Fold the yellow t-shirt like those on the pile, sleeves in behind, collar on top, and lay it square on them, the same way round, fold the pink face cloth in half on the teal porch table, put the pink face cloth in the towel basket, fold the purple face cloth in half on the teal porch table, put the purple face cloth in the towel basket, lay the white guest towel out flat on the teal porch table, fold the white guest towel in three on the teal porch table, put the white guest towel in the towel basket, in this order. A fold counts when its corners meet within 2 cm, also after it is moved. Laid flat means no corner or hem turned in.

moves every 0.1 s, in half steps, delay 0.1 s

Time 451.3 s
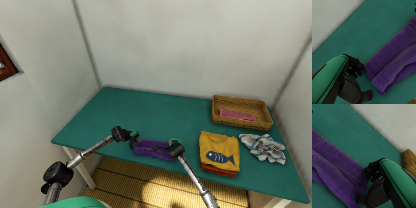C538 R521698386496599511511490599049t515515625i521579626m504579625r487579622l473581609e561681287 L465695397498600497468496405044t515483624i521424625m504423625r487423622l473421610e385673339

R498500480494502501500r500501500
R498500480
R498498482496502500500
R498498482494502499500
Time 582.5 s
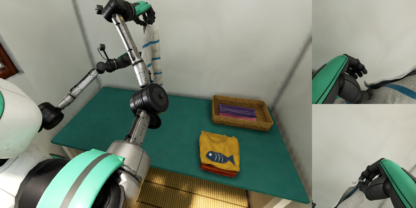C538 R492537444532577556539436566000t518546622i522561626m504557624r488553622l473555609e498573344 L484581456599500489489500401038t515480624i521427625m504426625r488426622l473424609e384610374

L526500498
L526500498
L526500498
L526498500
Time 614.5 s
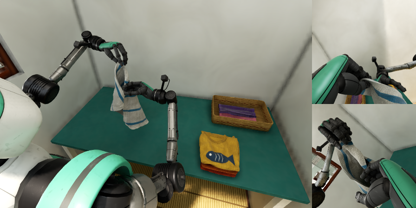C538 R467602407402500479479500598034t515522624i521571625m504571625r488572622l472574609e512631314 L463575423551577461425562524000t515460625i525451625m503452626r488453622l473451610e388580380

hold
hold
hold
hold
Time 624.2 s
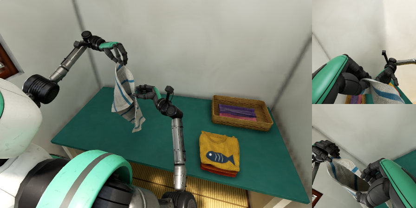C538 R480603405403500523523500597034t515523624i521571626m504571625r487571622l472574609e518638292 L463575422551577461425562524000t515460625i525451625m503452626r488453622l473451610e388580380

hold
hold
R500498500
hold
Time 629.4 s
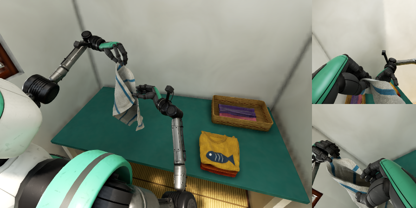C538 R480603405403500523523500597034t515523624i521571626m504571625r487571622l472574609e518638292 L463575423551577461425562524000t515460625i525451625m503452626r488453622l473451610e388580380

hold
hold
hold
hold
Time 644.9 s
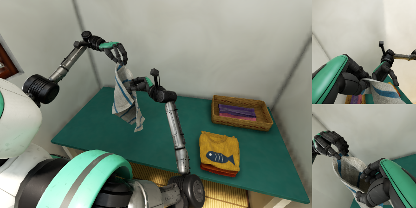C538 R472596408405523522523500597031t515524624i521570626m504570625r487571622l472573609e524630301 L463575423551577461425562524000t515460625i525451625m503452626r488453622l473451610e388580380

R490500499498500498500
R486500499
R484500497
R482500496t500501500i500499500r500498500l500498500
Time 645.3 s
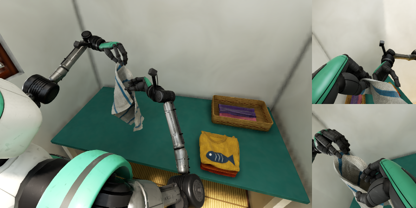C538 R470596408406524522523500597031t515524624i521570626m504570625r487571622l472572609e524630302 L463575423551577461425562524000t515460625i525451625m503452626r488453622l473451610e388580380

R480500494m500499500r500499500l500499500
R480500494
R480500494
R480500494
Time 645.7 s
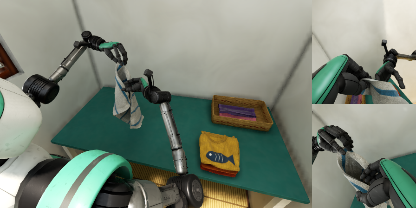C538 R466596406406524522523500597029t515525624i521569626m504569625r487569622l472571609e523631302 L463575422551577461425562524000t515460625i525451625m503452626r488453622l473451610e388580380

R481502492
R483500492
R485500493
R487500493
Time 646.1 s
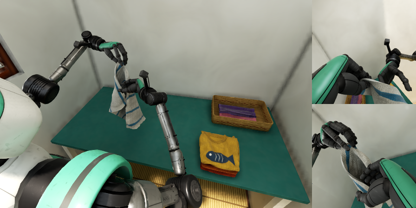C538 R462596405406524522523500597029t515525624i521569626m504569625r487569622l472571609e522631301 L463575423551577461425562524000t515460625i525451625m503452626r488453622l473451610e388580380

R490500495
R492500497
hold
hold
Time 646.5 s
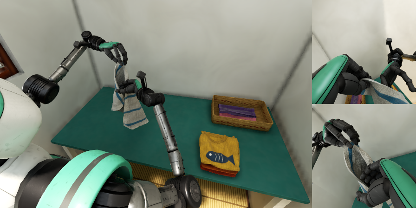C538 R460596404405524522523500597029t515525624i521569626m504569625r487569622l472571609e522632301 L463575422551577461425562524000t515460625i525451625m503452626r488453622l473451610e388580380

hold
hold
hold
hold
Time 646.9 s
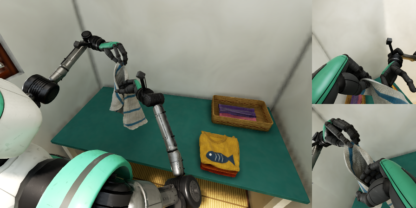C538 R460596404405524522523500597029t515525624i521569626m504569625r487569622l472571609e522632301 L463575423551577461425562524000t515460625i525451625m503452626r488453622l473451610e388580380

hold
hold
hold
hold
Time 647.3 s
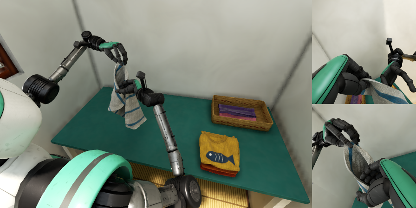C538 R460596404405524522523500597029t515525624i521569626m504569625r487569622l472571609e522632301 L463575423551577461425562524000t515460625i525451625m503452626r488453622l473451610e388580380

hold
hold
hold
hold
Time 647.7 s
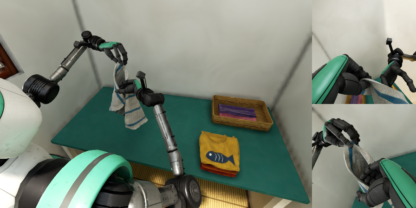C538 R460596404405524522523500597029t515525624i521569626m504569625r487569622l472571609e522632301 L463575423551577461425562524000t515460625i525451625m503452626r488453622l473451610e388580380

hold
hold
hold
hold
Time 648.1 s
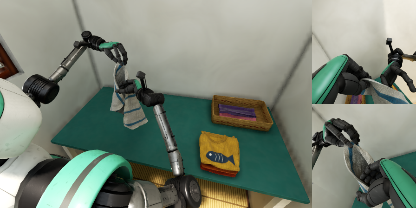C538 R460596404405524522523500597029t515525624i521569626m504569625r487569622l472571609e522632301 L463575423551577461425562524000t515460625i525451625m503452626r488453622l473451610e388580380

hold
hold
hold
hold
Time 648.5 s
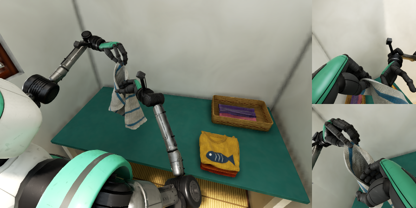C538 R460596404405524522523500597029t515525624i521569626m504569625r487569622l472571609e522632301 L463575423551577461425562524000t515460625i525451625m503452626r488453622l473451610e388580380

hold
R500502498i500499500r500498500l500498500
R500506498t501505499i500497499m500499500r500494500l500494500
R500508498t500502500i500498500r500499500l500499500
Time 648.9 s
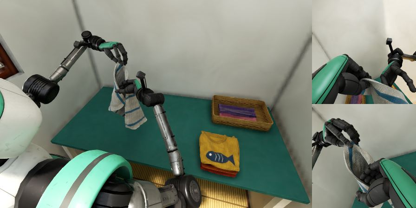C538 R460597404406524522523500597029t515525624i521569626m504569625r487568622l472570609e522632301 L463575423551577461425562524000t515460625i525451625m503452626r488453622l473451610e388580380

R500512498t500505499i500497499r500496500l501496500
R500514498t500498500i500501500r500502500l501502500
R500518498t500498500i500501500l500502500
R500518498t500498501
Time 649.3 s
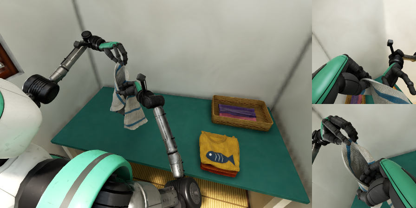C538 R460600404406524522523500597025t515528624i521567625m504568625r487566622l473568609e522633299 L463575423551577461425562524000t515460625i525451625m503452626r488453622l473451610e388580380

R500518498i500499500m500499500r500500499l500501500
R502518496t500505499i500498500r500495500l500496500
R502518496t500501500i500499500r500499500l500499500
R504516496r500501500
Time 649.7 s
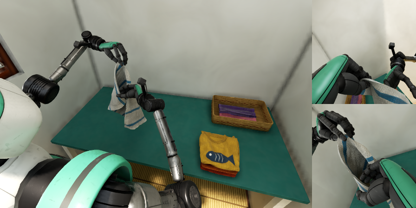C538 R461604403406524522523500597023t515529624i521566625m504567625r487565622l472567610e522634297 L463575423551577461425562524000t515460625i525451625m503452626r488453622l473451610e388580380

R504516496
R506516497
R506516497
R504514496
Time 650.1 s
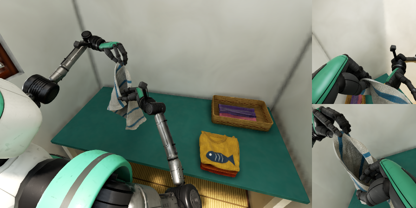C538 R462607403406524522523500597024t515527624i521566625m504567625r487567622l472568609e522635294 L463575423551577461425562524000t515460625i525451625m503452626r488453622l473451610e388580380

R504512496
R504508498
R504506498
hold
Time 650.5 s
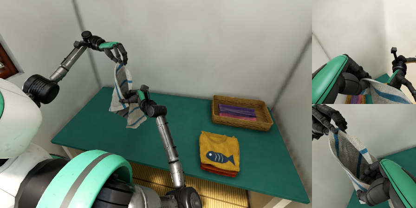C538 R463610402406524522523500597024t515527624i521566625m504567625r487567622l472568609e522636293 L463575422551577461425562524000t515460625i525451625m503452626r488453622l473451610e388580380

R500500500500498500500
hold
hold
hold
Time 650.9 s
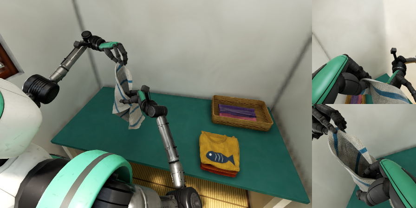C538 R463610402405524521522500598024t515527624i521566625m504567625r487567622l472568609e522636293 L463575423551577461425562524000t515460625i525451625m503452626r488453622l473451610e388580380

hold
hold
hold
hold
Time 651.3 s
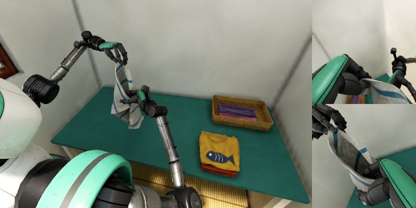C538 R463610402405524521522500598024t515527624i521566625m504567625r487567622l472568609e522636293 L463575422551577461425562524000t515460625i525451625m503452626r488453622l473451610e388580380

hold
hold
hold
hold
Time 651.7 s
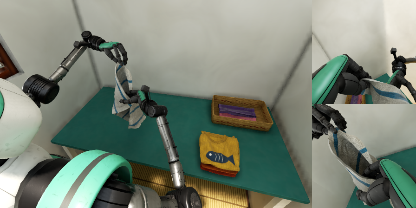C538 R463610402405524521522500598024t515527624i521566625m504567625r487567622l472568609e522636293 L463575423551577461425562524000t515460625i525451625m503452626r488453622l473451610e388580380

hold
hold
hold
hold
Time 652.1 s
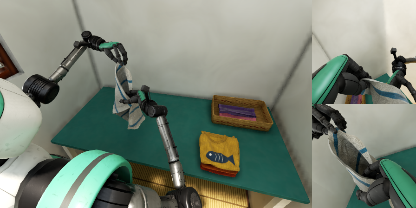C538 R463610402405524521522500598024t515527624i521566625m504567625r487567622l472568609e522636293 L463575423551577461425562524000t515460625i525451625m503452626r488453622l473451610e388580380

hold
hold
hold
hold
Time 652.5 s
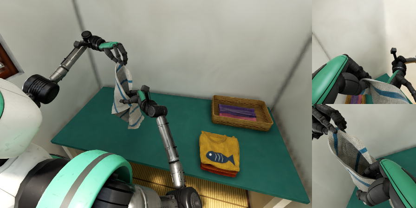C538 R463610402405524521522500598024t515527624i521566625m504567625r487567622l472568609e522636293 L463575423551577461425562524000t515460625i525451625m503452626r488453622l473451610e388580380

hold
hold
hold
hold
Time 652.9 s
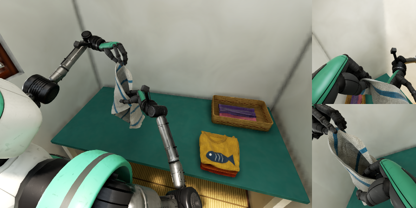C538 R463610402405524521522500598024t515527624i521566625m504567625r487567622l472568609e522636293 L463575423551577461425562524000t515460625i525451625m503452626r488453622l473451610e388580380

hold
hold
hold
hold
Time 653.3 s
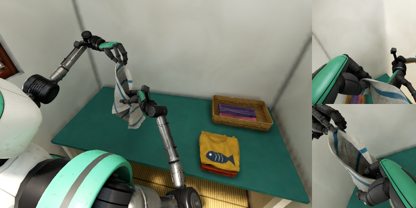C538 R463610402405524521522500598024t515527624i521566625m504567625r487567622l472568609e522636293 L463575423551577461425562524000t515460625i525451625m503452626r488453622l473451610e388580380

hold
hold
hold
hold
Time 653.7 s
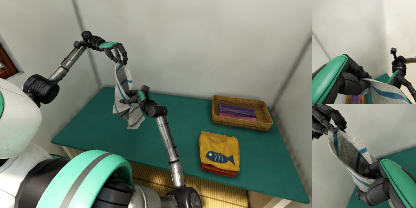C538 R463610402405524521522500598024t515527624i521566625m504567625r487567622l472568609e522636293 L463575423551577461425562524000t515460625i525451625m503452626r488453622l473451610e388580380

hold
hold
hold
hold
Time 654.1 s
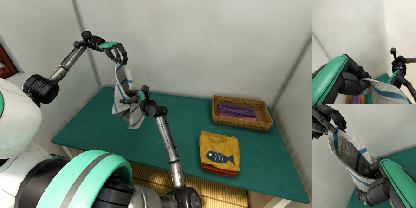C538 R463610402405524521522500598024t515527624i521566625m504567625r487567622l472568609e522636293 L463575423551577461425562524000t515460625i525451625m503452626r488453622l473451610e388580380

hold
hold
hold
hold
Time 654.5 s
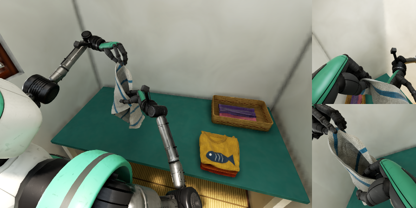C538 R463610402405524521522500598024t515527624i521566625m504567625r487567622l472568609e522636293 L463575423551577461425562524000t515460625i525451625m503452626r488453622l473451610e388580380

hold
hold
hold
hold
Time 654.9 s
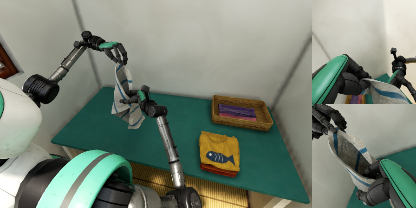C538 R463610402405524521522500598024t515527624i521566625m504567625r487567622l472568609e522636293 L463575423551577461425562524000t515460625i525451625m503452626r488453622l473451610e388580380

hold
hold
hold
hold
